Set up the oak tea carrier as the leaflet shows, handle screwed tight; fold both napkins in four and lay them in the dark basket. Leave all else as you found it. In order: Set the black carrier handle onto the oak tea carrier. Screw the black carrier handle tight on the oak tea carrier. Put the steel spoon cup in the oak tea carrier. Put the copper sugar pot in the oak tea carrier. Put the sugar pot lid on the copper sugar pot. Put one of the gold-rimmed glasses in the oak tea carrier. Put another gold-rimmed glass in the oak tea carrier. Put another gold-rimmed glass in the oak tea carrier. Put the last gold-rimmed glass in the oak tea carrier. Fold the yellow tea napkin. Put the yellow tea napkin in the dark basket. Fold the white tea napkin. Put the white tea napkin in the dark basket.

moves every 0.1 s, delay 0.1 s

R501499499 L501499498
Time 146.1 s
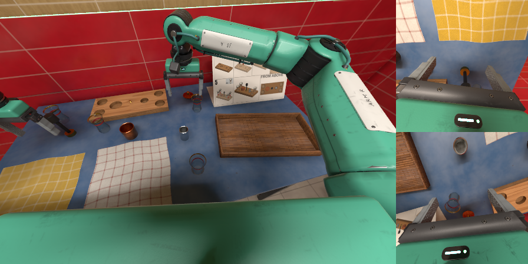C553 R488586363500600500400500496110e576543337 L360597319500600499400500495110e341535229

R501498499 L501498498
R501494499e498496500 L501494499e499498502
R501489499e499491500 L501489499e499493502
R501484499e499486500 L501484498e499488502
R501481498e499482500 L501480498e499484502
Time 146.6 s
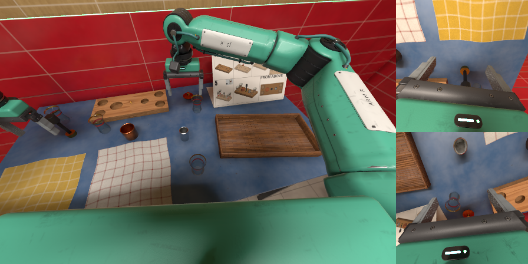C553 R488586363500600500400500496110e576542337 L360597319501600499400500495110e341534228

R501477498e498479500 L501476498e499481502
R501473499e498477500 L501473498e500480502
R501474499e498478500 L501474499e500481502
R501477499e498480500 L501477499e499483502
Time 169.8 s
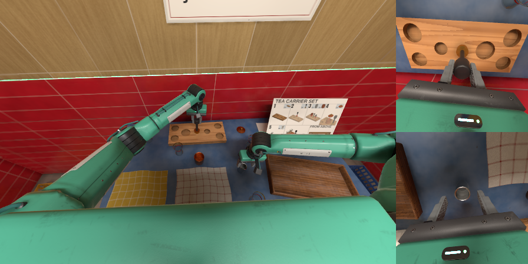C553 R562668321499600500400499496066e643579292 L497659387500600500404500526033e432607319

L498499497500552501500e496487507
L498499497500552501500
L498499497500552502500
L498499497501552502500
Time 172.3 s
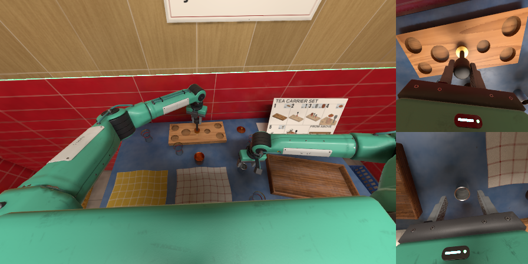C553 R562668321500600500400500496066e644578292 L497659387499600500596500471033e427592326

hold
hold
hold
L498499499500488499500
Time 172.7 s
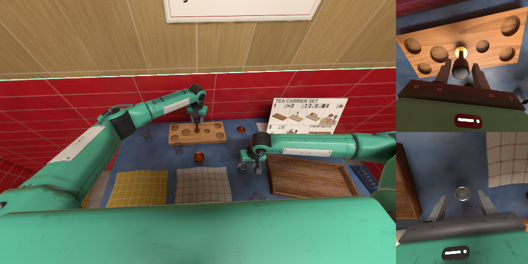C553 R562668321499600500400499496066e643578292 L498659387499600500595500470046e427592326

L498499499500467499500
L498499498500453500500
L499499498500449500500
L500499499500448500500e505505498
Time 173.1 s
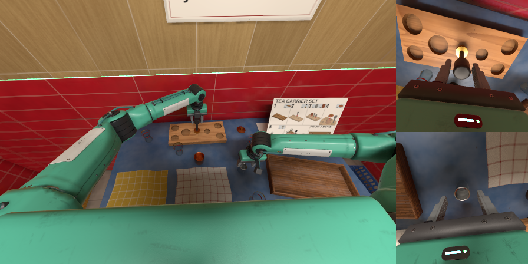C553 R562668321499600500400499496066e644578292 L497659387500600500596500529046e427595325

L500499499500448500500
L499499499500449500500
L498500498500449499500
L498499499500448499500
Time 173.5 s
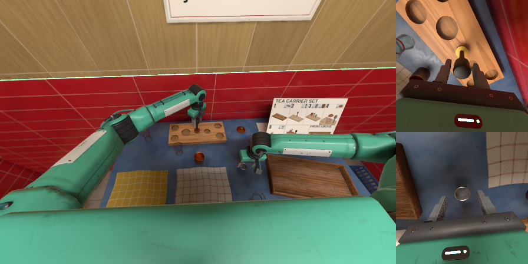C553 R562668321499600500400499496066e643578292 L498659387500600500548500588046e428598324

L499499499500448500500e506505498
L500499499500448500500
L499499499500448500500
L498499498500448499500
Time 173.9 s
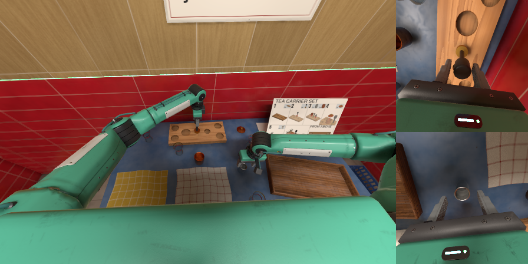C553 R562668321499600500400499496066e643579292 L498659387500600500473500596046e430601323

L498499499500448499500
L499499499500448500500
L499500499500448500500e508506497
L499499499500448499500
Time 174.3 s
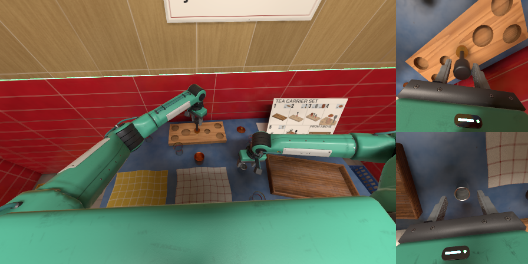C553 R562668321499600500400499496066e644579292 L498659387499600500414499551046e432605321

L499499499500448499500
L499499498500448499500
L499498499500448500500
L499499499500448500500e509507496
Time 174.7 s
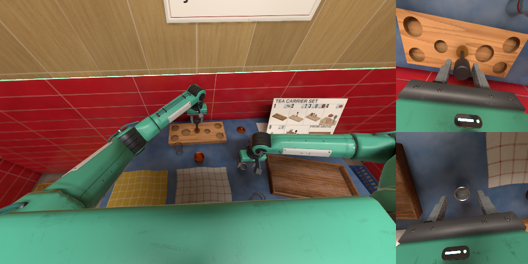C553 R562668321500600500400500496066e644579292 L498659387500600500403500475046e435610318

L499499499500448499500
L498499499500448499500
L499499498500448499500
L499499498500449500500
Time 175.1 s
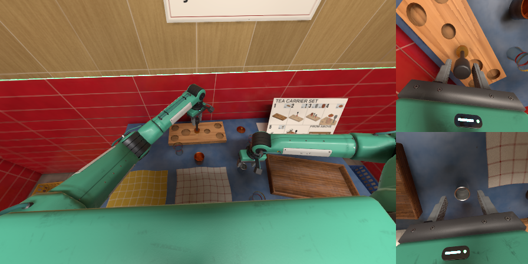C553 R562668321499600500400499496066e644578292 L498659387500600500448500415046e438614315

L499499499500449500500e512506495
L499499499500448500500
L499499499500448500500
L498500499500459500500
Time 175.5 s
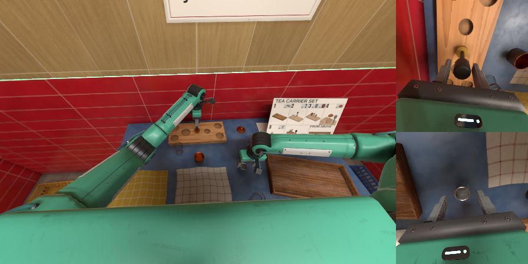C553 R562668321499600500400499496066e643579292 L497659387500600500522500402046e443618312

L499500499500480500500
L499499499501495500500
hold
hold
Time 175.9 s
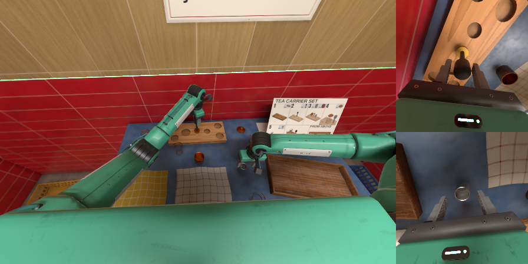C553 R562668321499600500400499496066e643579292 L498659387500600500539500408046e445619311

L499499499500501500460
L499499499500500500460
L499499499500500500460
hold
hold
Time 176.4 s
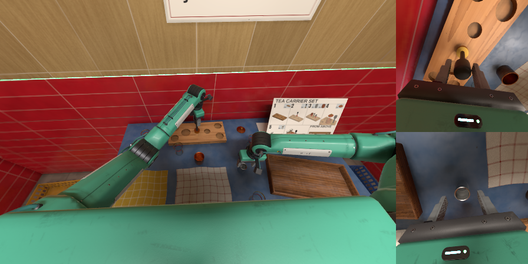C553 R562668321499600500400499496066e643579292 L497659387499600500538500408046e445619311

hold
L499498498500500500464
hold
L499498499500511500500e496494504
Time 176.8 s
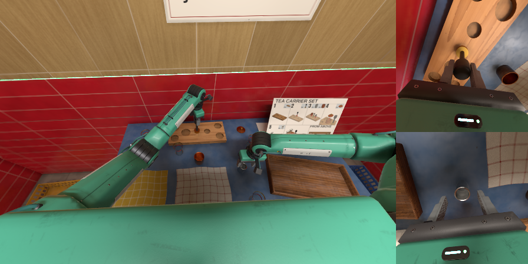C553 R562668321499600500400499496066e643579292 L498659387499600500538500408033e445619311

L499498499500532500500
L499498499500547500500
L499498499500552500500
L499498499501552500500
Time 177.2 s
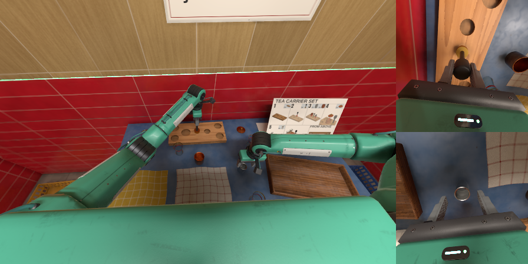C553 R562668321499600500400499496066e643579292 L498659387500600500490500401033e440616314

L499498499501552501500e490487509
L499498499501552501500
L499498498501553500500
L500498498501552500500
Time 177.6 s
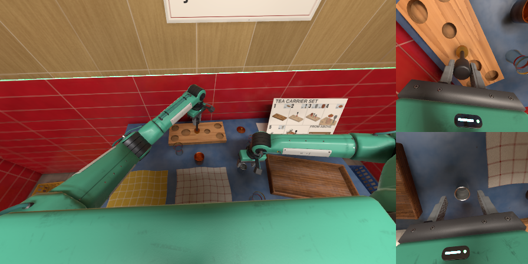C553 R562668321499600500400499496066e643579292 L497659387500600500423500436033e436612317

L500498498501552500500
L500498498501552500500e494487508
L500499498500552501500
L500499498500553501500
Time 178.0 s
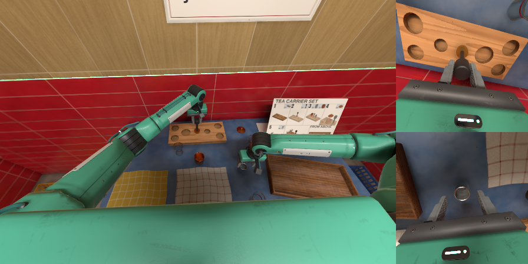C553 R562668321500600500400499496066e644579292 L498659387500600500400500508033e433607319

L499499498501552501500
L499499498501552501500
L499499498501552501500
L499499498501552501500
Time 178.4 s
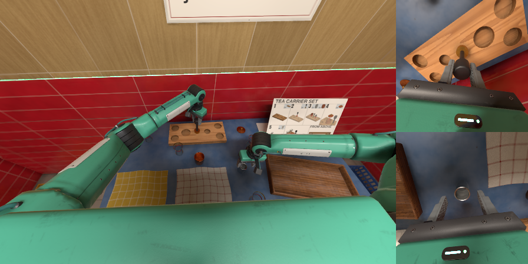C553 R562668321499600500400499496066e644579292 L498659387501600500434501575033e430604321

L500499498501552501500e498488506
L500499498501552501500
L500499498502552501500
L500499498502553501500
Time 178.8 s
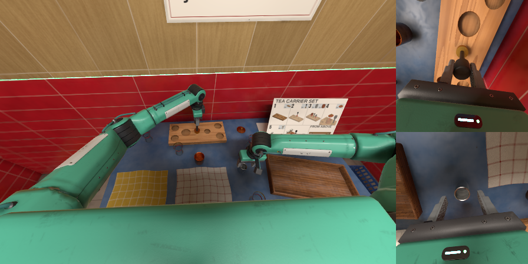C553 R562668321500600500400500496066e644578292 L498659387500600499506501600033e429599323

L500499498501552500500
L500499498501552500500
L500499498501552500500
L500499498501552500500e499490504
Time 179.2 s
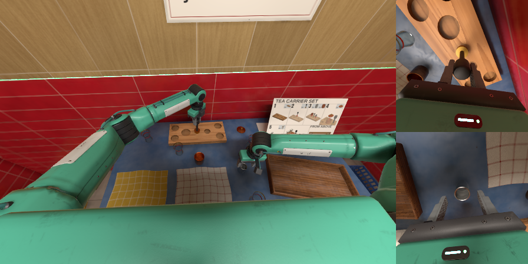C553 R562668321499600500400499496066e644578292 L498659387499600499574501567033e428596325

L500499498501552500500
L500499498501553500500
L500499498500552500500
L500499498500541500500
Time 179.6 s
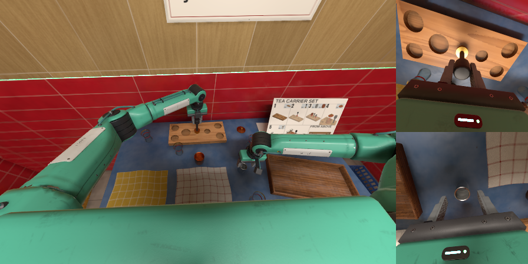C553 R562668321500600500400499496066e644578292 L497659387499600500600501496033e427592326

L500499498500520500500
L500499498500505500500
hold
hold
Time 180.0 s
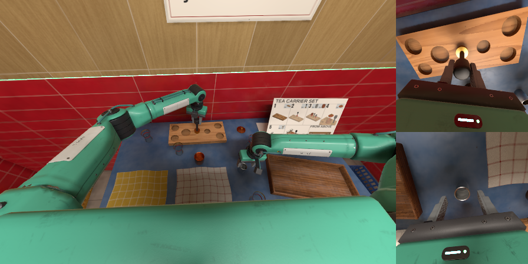C553 R562668321499600500400499496066e644578292 L497659387499600500595501469033e427592326

L500499498500500500513
hold
hold
hold
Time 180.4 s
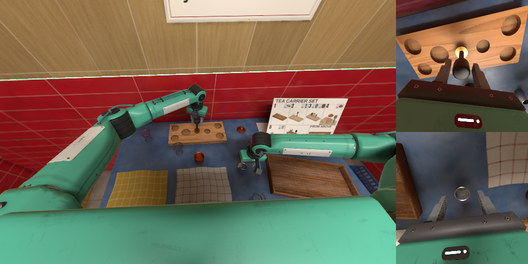C553 R562668321499600500400499496066e644578292 L498659387499600500595501469046e427592326

L499499499500488499500
L499499499500467499500
L499499499500453500500e504504498
L499499499500449500500
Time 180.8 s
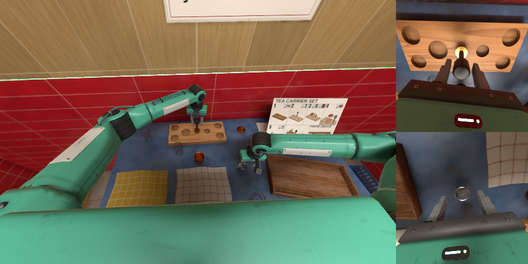C553 R562668321500600500400500496066e644578292 L498659387500600500600500509046e428594326

L499499499500448500500
L499499498500448499500
L499499499500448500500
L498499499500447500500e505505498
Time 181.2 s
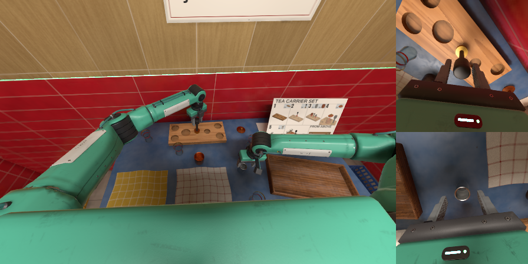C553 R562668321499600500400499496066e644579292 L498659387500600500565500576046e428597324

L499498499500448500500
L499499499500448499500
L499500498500448499500
L498499499500448500500
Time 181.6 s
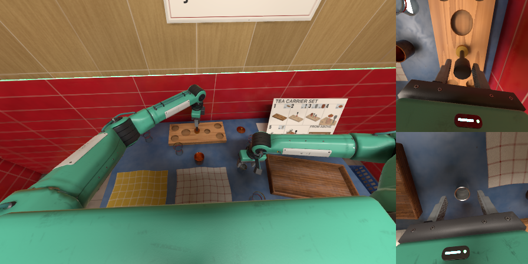C553 R562668321499600500400499496066e643579292 L498659387500600500493500600046e429601323

L499499499500448500500e506506498
L499499499500448499500
L499498499500448499500
L499499498500448499500
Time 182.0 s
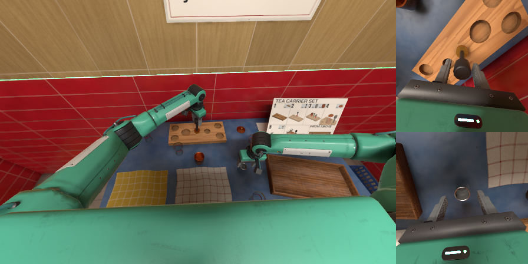C553 R562668321499600500400499496066e643578292 L497659387500600500425500566046e431604321

L499499498500448500500
L499499499499448500500
L499499499500448499500e509507497
L499499499500448499500
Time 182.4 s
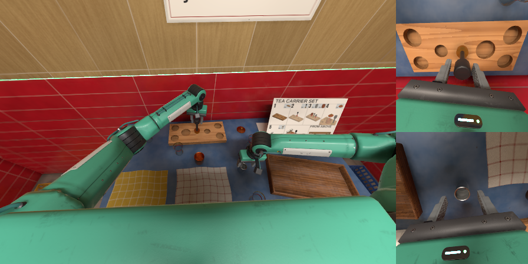C553 R562668321499600500400499496066e643578292 L498659387500600500400500495046e433608319

L499499499500448500500
L499500499500448500500
L499499499500448499500e509507495
L499499499500448499500
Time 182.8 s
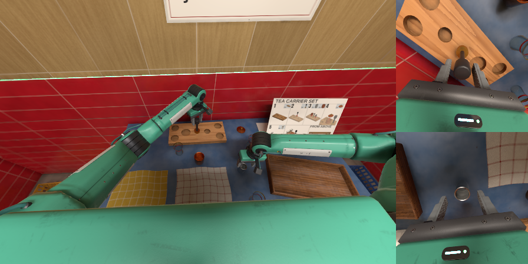C553 R562668321499600500400499496066e643579292 L498659387500600500432500426046e437613316

L499499499500448500500
L499500498500448500500
L499499499500448500500
L498499498500448500500e511507495
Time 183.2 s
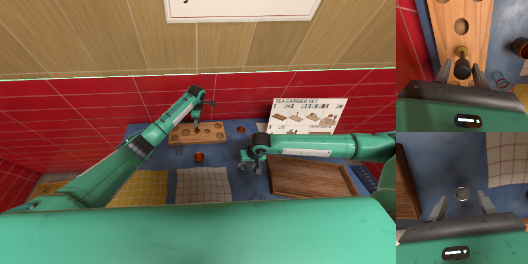C553 R562668321499600500400499496066e643579292 L498659387500600499503499400046e442617313

L498499499501460500500
L499499499501480500500
hold
hold
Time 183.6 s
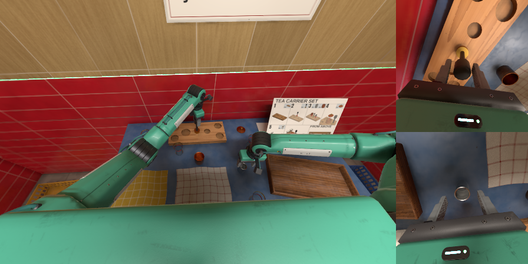C553 R562668321499600500400499496066e643578292 L498659387500600500539500408046e444619312

L499499499500500500500
L498499499500500500460
L499499498500500500460
L498499499500500500466
hold
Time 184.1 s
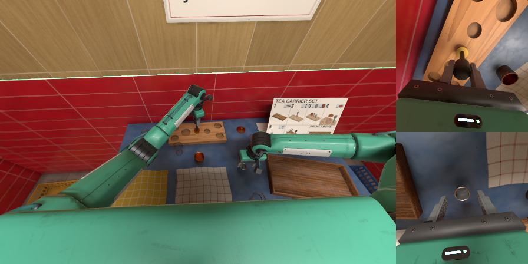C553 R562668321499600500400499496066e643578293 L498659387499600500539500408033e444619312

L499499499500512500500
L499499499500532500500
L499499499500547500500
L499499499500552500500e489488509
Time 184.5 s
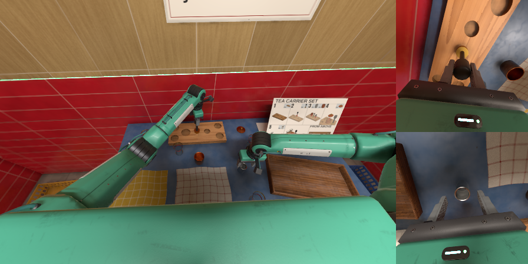C553 R562668321499600500400499496066e643579293 L498659387500600500510500400033e441617313

L499499499500552500500
L499499499501552501500
L499499499501552501500
L499499499501553501500e492487508
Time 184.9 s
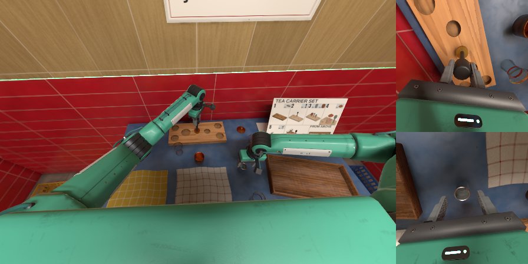C553 R562668321499600500400499496066e644579292 L498659387500600500437500422033e437613316

L499499498501553501500
L499499498501552500500
L499499498500552500500
L500499498500552501500
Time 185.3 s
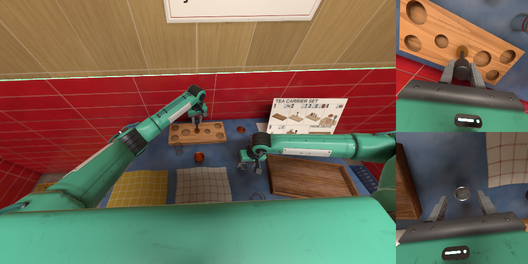C553 R562668321499600500400499496066e643579292 L497659387500600500401500488033e433608319

L500499498501553501500
L500499498501553501500e496487507
L500499498501552501500
L499499498501552501500
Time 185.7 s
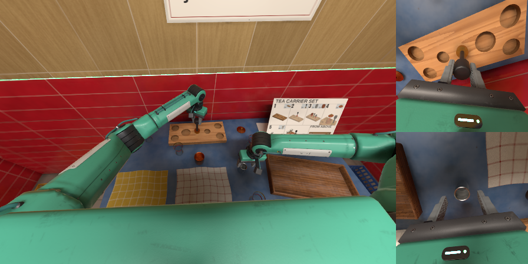C553 R562668321500600500400500496066e644579292 L498659387500600500421500562033e431604321

L500499498501552501500
L500499498501552501500
L500499498501552501500
L500499498501553501500
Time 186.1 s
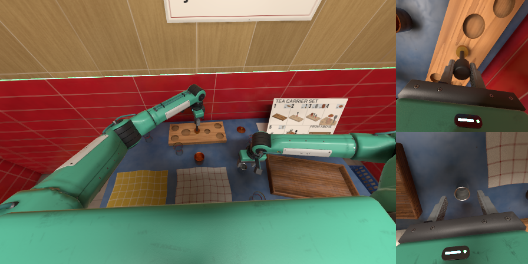C553 R562668321500600500400500496066e644579292 L498659387500600499486501599033e430600323

L500499498501553500500e498489505
L500499498501552500500
L500499498501552500500
L500499498501552500500
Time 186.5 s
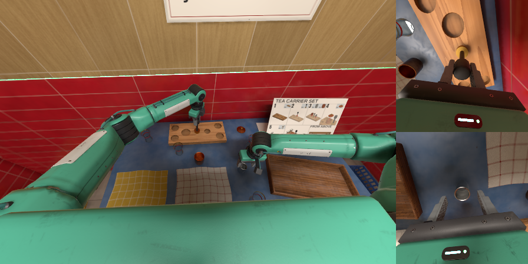C553 R562668321499600500400499496066e644578292 L497659387499600499560501580033e428596325

L500499498501553500500
L500499498501553500500
L500499498501552499500
L500499498500552500500e501491503
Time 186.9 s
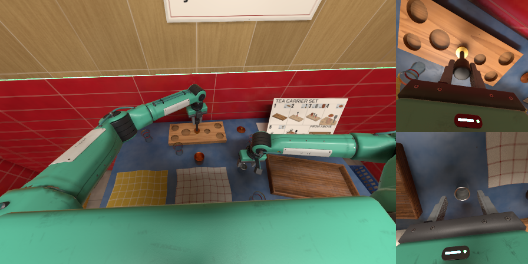C553 R562668321499600500400499496066e644578292 L497659387499600500599501515033e427593326

L500499498500541500500
L500499498500521500500
hold
hold
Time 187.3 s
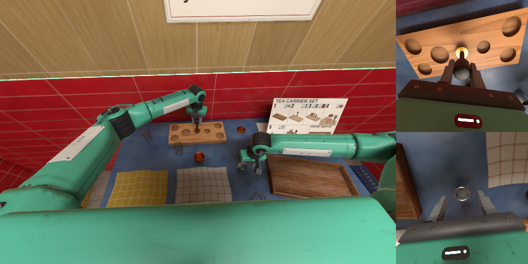C553 R562668321500600500400499496066e644578292 L497659387500600500595500468033e427591326

L500499498500499500513
hold
L500499498
hold
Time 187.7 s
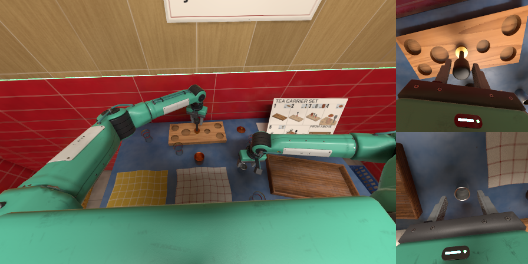C553 R562668321499600500400499496066e644578292 L498659387499600500595500469046e427591326

L499499499500497500500
L499499499500479499500
L499499499500459499500
L498499499500449500500
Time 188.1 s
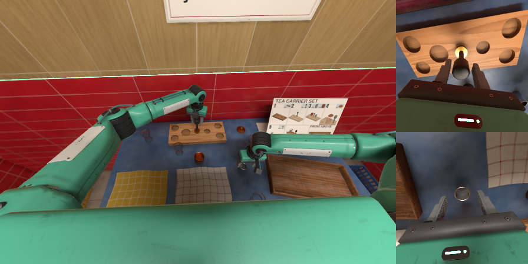C553 R562668321499600500400499496066e644578292 L498659387500600500599500489046e427593326

L499499499500448500500e505505498
L499499499500448500500
L499498499500447499500
L499499498500447499500
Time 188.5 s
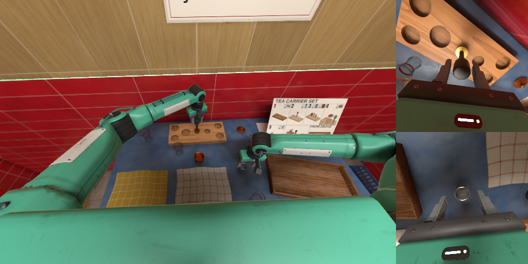C553 R562668321499600500400499496066e643579292 L497660387500600500578500562046e428596325

L499499498500448500500
L499499499500448500500e506505498
L499500499500448500500
L499499499500447499500
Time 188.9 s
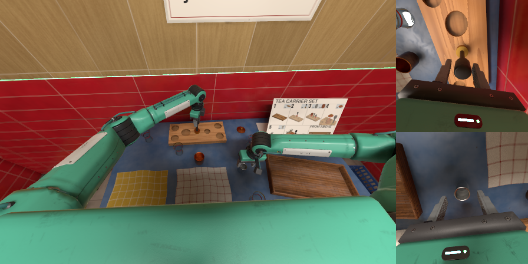C553 R562668321499600500400499496066e643579292 L498660387500600500512500599046e429600323

L499499499500448499500
L498499499500448499500
L499499499500448500500e506506498
L499499498499448500500
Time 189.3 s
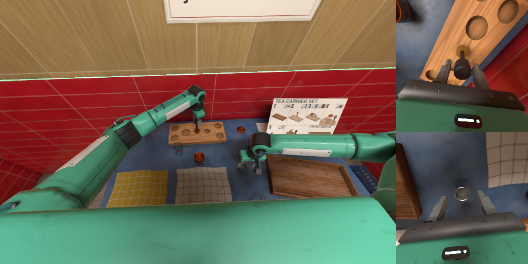C553 R562668321499600500400499496066e643579292 L497660387500600500439500580046e430604321

L499499499500448499500
L499499499500448499500
L499499499500448500500
L499499499500448500500
